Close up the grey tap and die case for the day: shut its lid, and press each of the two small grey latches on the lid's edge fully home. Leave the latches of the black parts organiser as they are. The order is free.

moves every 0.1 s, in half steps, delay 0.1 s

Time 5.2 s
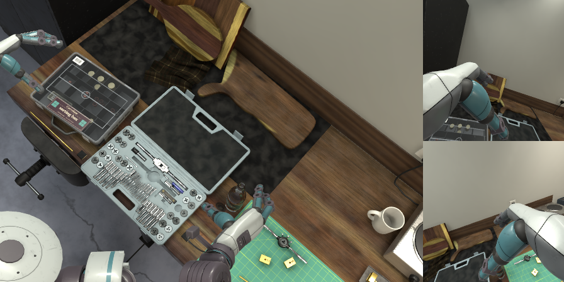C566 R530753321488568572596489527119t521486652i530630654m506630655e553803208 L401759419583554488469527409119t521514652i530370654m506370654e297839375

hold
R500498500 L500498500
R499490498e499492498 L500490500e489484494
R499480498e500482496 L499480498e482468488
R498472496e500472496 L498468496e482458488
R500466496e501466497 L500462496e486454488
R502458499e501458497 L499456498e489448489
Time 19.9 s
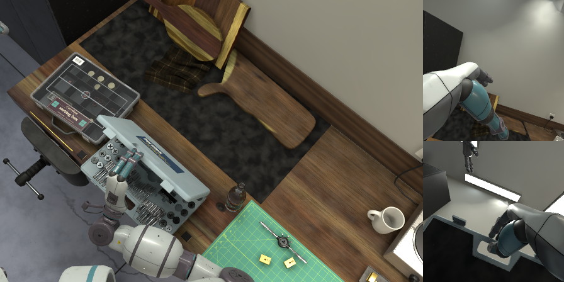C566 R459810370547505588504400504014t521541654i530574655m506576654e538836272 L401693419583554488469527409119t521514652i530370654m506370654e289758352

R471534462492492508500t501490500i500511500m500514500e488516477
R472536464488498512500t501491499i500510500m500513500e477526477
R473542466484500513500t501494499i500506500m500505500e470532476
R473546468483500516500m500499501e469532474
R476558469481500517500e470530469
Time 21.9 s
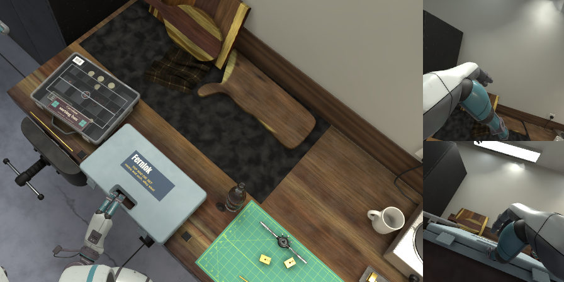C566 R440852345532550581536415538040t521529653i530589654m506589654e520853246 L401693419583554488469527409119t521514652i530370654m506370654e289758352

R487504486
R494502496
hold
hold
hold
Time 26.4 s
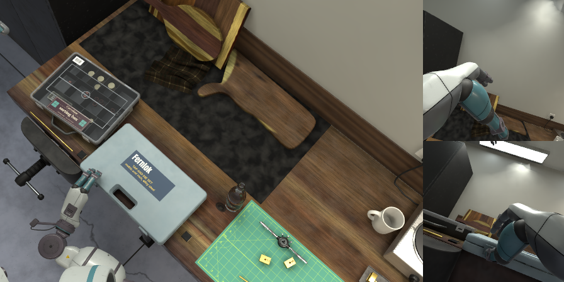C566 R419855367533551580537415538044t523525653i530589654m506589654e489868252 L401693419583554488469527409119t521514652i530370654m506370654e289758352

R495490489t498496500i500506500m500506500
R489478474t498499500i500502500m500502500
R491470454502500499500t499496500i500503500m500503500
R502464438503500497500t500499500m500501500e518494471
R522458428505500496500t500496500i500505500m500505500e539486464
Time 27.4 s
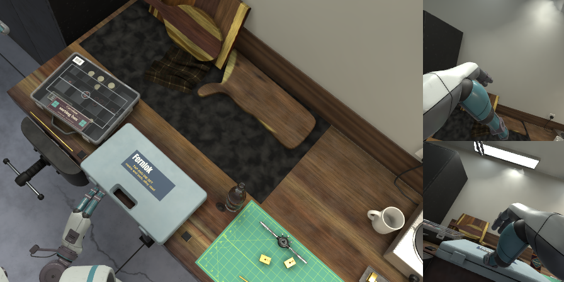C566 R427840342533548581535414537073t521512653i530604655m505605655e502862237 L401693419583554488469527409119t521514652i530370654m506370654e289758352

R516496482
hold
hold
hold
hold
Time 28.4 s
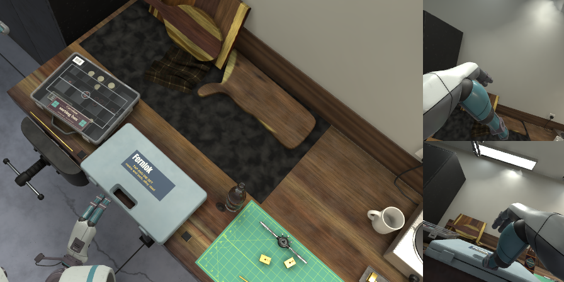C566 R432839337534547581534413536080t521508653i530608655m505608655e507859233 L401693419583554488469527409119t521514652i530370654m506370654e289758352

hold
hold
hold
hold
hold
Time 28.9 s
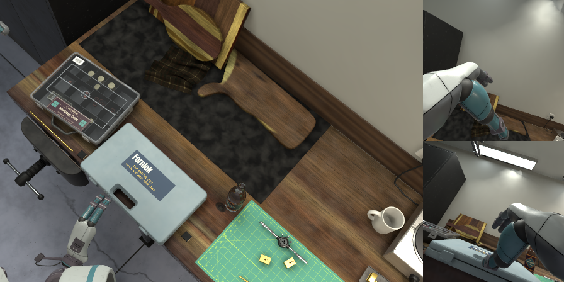C566 R432839337534547581534413536080t521508653i530608655m505608655e507859233 L401693419583554488469527409119t521514652i530370654m506370654e289758352

hold
hold
hold
hold
hold
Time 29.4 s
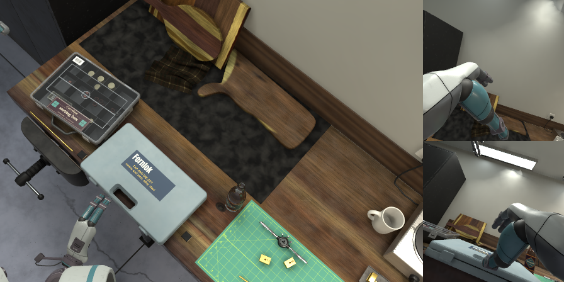C566 R432839337534547581534413536080t521508653i530608655m505608655e507859233 L401693419583554488469527409119t521514652i530370654m506370654e289758352

done
